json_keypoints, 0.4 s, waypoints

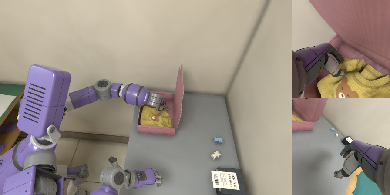R 510 -240 129, 14 0 -99, 99 -1 14, 62, tips 15 8 124, 21 86 125, 4 85 125, -13 86 121. L 722 190 27, 0 -1 -100, -62 -79 1, 30, tips 15 -25 124, 21 -69 125, 4 -69 125, -13 -70 121. Base. Camera 416 -528 1002, 19 64 -74, 96 -27 1
{"right": {"points": [493.0, -240.0, 248.0, 469.4, -239.8, 123.3, 550.9, -240.4, 135.1], "thumb": [14.7, 8.0, 124.4], "index": [21.3, 85.5, 125.3], "middle": [3.9, 85.2, 125.2], "ring": [-13.0, 86.1, 121.4]}, "left": {"points": [722.5, 190.7, 147.3, 706.8, 170.4, 27.5, 737.5, 209.5, 27.1], "thumb": [14.6, -24.5, 124.2], "index": [21.1, -69.2, 125.4], "middle": [3.7, -69.4, 125.4], "ring": [-12.5, -69.6, 121.4]}, "base": [0.0, 0.0, 0.000]}

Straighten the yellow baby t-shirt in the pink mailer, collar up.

{"right": {"points": [493.1, -239.9, 248.0, 469.4, -239.7, 123.4, 551.2, -240.4, 135.2], "thumb": [14.8, 8.1, 124.3], "index": [21.2, 85.0, 125.3], "middle": [3.9, 85.0, 125.2], "ring": [-12.9, 85.7, 121.4]}, "left": {"points": [722.5, 190.7, 142.7, 706.7, 170.2, 22.9, 737.6, 209.6, 22.6], "thumb": [14.7, -24.2, 124.3], "index": [21.0, -69.3, 125.4], "middle": [3.8, -69.5, 125.4], "ring": [-12.5, -69.2, 121.3]}, "base": [0.1, -0.1, 0.000]}
